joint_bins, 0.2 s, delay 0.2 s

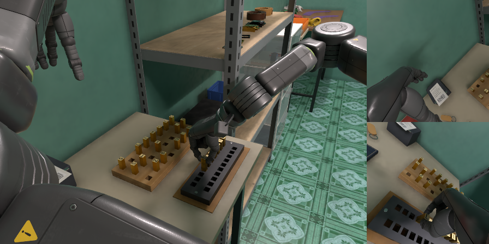R joints 105 36 -103 120 53 -72 81, 486 -79 840, 0 -3 -100, 98 20 0, 2, tips 16 34 124, 16 57 125, 7 45 63, -10 43 56, -22 42 51. L joints 116 27 -67 72 69 -97 40, 620 161 1133, 0 0 -100, -100 0 0, 96, tips 15 12 123, 21 -106 124, 4 -106 125, -13 -107 122, -28 -104 102. Torso joints 192. Base. Camera 139 345 1283, 60 -61 -51, -73 -68 -5

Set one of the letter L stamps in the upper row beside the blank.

125 128 127 128 124 129 129 0 128 128 128 128 128 128 128 128 128 128 128 128 128 128 128 128 128 128 128 128 128 128 255 128 128 128 128 128 128 128 128 128 128 128 128 128 128 128 128 128 128 128
